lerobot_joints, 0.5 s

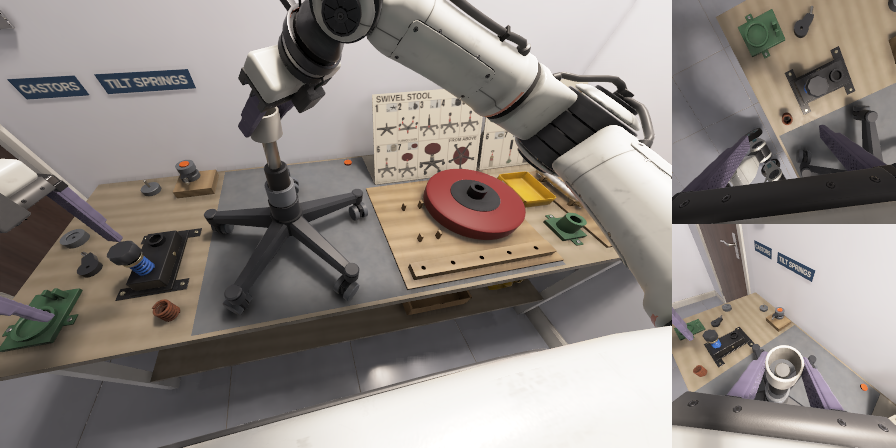R joints 89 24 -66 99 66 -74 34, 573 32 365, 56 47 -68, 64 -77 0, 58. L joints 87 71 -71 112 95 -105 113, 400 350 237, 0 0 -100, 95 -31 0, 128. Torso joints 344. Base. Head -12 50. Camera 145 -16 559, 63 -13 -77, -21 -98 0
{"right_j1.pos": 88.9, "right_j2.pos": 23.8, "right_j3.pos": -65.9, "right_j4.pos": 99.3, "right_j5.pos": 66.1, "right_j6.pos": -74.3, "right_j7.pos": 34.4, "right_grip.pos": 46, "left_j1.pos": 86.7, "left_j2.pos": 71.0, "left_j3.pos": -71.4, "left_j4.pos": 112.2, "left_j5.pos": 94.8, "left_j6.pos": -104.5, "left_j7.pos": 113.4, "left_grip.pos": 100, "t1.pos": 344.3, "forward.pos": 0.0, "left.pos": 0.0, "turn_left.pos": 0.0, "pan.pos": -12.0, "tilt.pos": 50.0}

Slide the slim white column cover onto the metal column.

{"right_j1.pos": 81.2, "right_j2.pos": 25.8, "right_j3.pos": -69.5, "right_j4.pos": 103.0, "right_j5.pos": 58.8, "right_j6.pos": -69.0, "right_j7.pos": 36.3, "right_grip.pos": 38, "left_j1.pos": 87.7, "left_j2.pos": 70.9, "left_j3.pos": -72.1, "left_j4.pos": 112.1, "left_j5.pos": 95.1, "left_j6.pos": -104.6, "left_j7.pos": 113.4, "left_grip.pos": 100, "t1.pos": 342.2, "forward.pos": 0.0, "left.pos": 0.0, "turn_left.pos": 0.0, "pan.pos": -11.9, "tilt.pos": 50.0}
